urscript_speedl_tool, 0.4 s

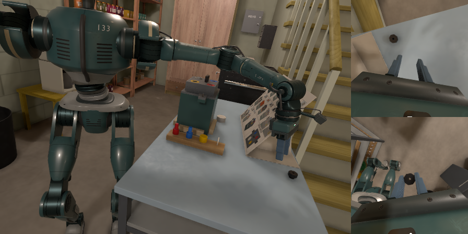R -564 117 461, 0 100 0, -85 0 -53, 27. L 396 329 574, 16 98 -10, -69 4 -72, 40. Base. Camera 433, 5 39 92, 99 -13 0

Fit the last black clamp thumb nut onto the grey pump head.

speedl(in_tool([0.000, 0.000, 0.000, 0.00, 0.00, 0.00]), a=5) # right
rq_move(213) # right
speedl(in_tool([0.059, -0.113, 0.125, 0.08, 0.09, -0.75]), a=5) # left
rq_move(162) # left
set_base([0.000, 0.000, 0.000])
